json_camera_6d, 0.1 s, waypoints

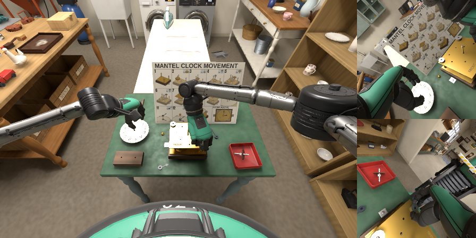R 90 91 586, 0 62 79, 38 73 -57, 17, tips 14 31 124, 24 64 126, 6 63 125, -10 43 56, -22 42 51. L -162 9 577, 0 61 79, -34 74 -58, 34, tips 15 -22 125, 23 -71 126, 6 -71 125, -10 -40 66, -22 -39 59. Base. Head 0 52. Camera 1490, 0 -62 -78
{"right": {"position": [0.090, 0.091, 0.586], "rotation": [0.925, -0.297, 0.237, 0.380, 0.729, -0.569], "gripper": 0.017, "thumb": [0.014, 0.031, 0.124], "index": [0.024, 0.064, 0.126], "middle": [0.006, 0.063, 0.125], "ring": [-0.010, 0.043, 0.056], "little": [-0.022, 0.042, 0.051]}, "left": {"position": [-0.162, 0.009, 0.577], "rotation": [0.942, 0.268, -0.204, -0.336, 0.742, -0.580], "gripper": 0.034, "thumb": [0.015, -0.022, 0.125], "index": [0.023, -0.071, 0.126], "middle": [0.006, -0.071, 0.125], "ring": [-0.010, -0.040, 0.066], "little": [-0.022, -0.039, 0.059]}, "base": [0.000, 0.000, 0.000], "head": [0.002, 0.899]}

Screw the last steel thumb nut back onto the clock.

{"right": {"position": [0.089, 0.092, 0.588], "rotation": [0.925, -0.297, 0.237, 0.380, 0.730, -0.568], "gripper": 0.003, "thumb": [0.015, 0.045, 0.120], "index": [0.022, 0.055, 0.123], "middle": [0.006, 0.057, 0.123], "ring": [-0.010, 0.043, 0.056], "little": [-0.022, 0.042, 0.051]}, "left": {"position": [-0.163, 0.009, 0.578], "rotation": [0.941, 0.271, -0.203, -0.339, 0.738, -0.584], "gripper": 0.034, "thumb": [0.015, -0.022, 0.125], "index": [0.023, -0.071, 0.126], "middle": [0.006, -0.071, 0.125], "ring": [-0.010, -0.040, 0.066], "little": [-0.021, -0.039, 0.059]}, "base": [0.000, 0.000, 0.000], "head": [-0.011, 0.887]}
